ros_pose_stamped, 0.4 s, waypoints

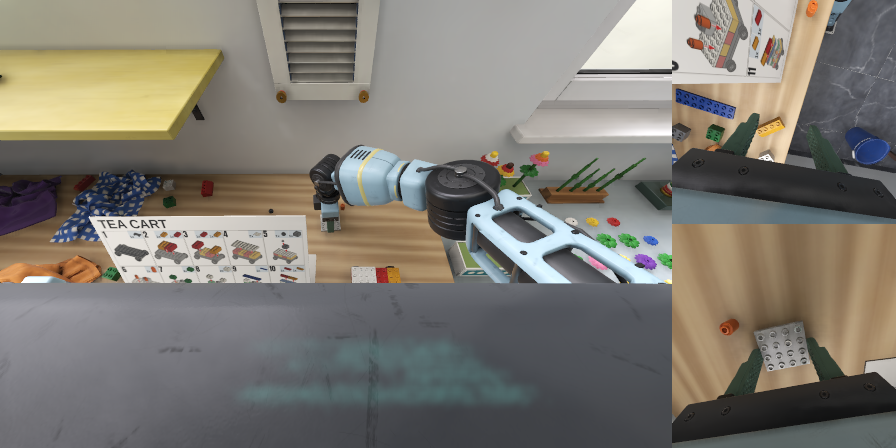R 526 20 18, 0 0 -100, -100 -8 0, 62. L 199 518 125, 0 0 -100, -100 0 0, 67. Base. Head 0 57. Camera 118 0 622, 55 0 -84, 0 -100 0
right_pose: {position: {x: 0.5257, y: 0.0201, z: 0.0183}, orientation: {x: -0.736, y: 0.677, z: 0.000, w: 0.001}}
right_gripper: {position: 0.0617}
left_pose: {position: {x: 0.1985, y: 0.5179, z: 0.1251}, orientation: {x: -0.708, y: 0.706, z: 0.002, w: 0.001}}
left_gripper: {position: 0.0667}
base: {forward: 0.0000, left: 0.0000, turn_left: 0.000}
head: {pan: 0.001, tilt: 0.994}

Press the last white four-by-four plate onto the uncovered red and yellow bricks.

right_pose: {position: {x: 0.5256, y: 0.0201, z: 0.0169}, orientation: {x: -0.735, y: 0.678, z: 0.001, w: 0.001}}
right_gripper: {position: 0.0417}
left_pose: {position: {x: 0.1988, y: 0.5179, z: 0.1248}, orientation: {x: -0.709, y: 0.705, z: 0.004, w: 0.000}}
base: {forward: 0.0005, left: 0.0004, turn_left: 0.000}
head: {pan: 0.002, tilt: 0.992}
